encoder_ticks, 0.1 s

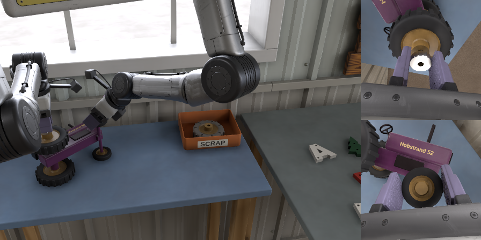R joints -35 5 -25 108 15 -35 144, 202 -31 145, 48 50 -72, 73 -69 0, 59. L joints -34 -3 -19 122 -13 -90 93, 171 116 182, 0 0 -100, -98 19 0, 31. Torso joints 701. Base. Camera -746 175 749, 74 -39 -55, -46 -89 0
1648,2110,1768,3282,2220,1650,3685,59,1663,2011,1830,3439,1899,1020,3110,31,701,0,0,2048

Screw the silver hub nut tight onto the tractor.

1648,2110,1768,3282,2221,1650,3685,49,1666,2010,1832,3434,1900,1022,3110,1,701,0,0,2048
